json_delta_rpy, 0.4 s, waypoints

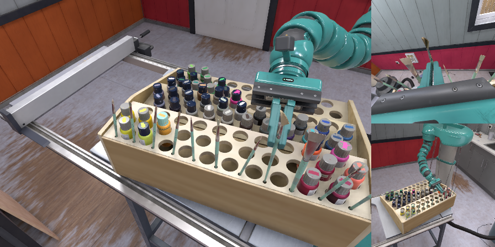R 702 343 283, 29 91 -29, 95 -30 0, 5. Camera 827 628 609, 6 -71 -70, -100 -3 -6

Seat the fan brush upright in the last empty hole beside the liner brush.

{"arm": {"position": {"x": -0.6, "y": -0.3, "z": -8.9}, "grip": 0.00}}
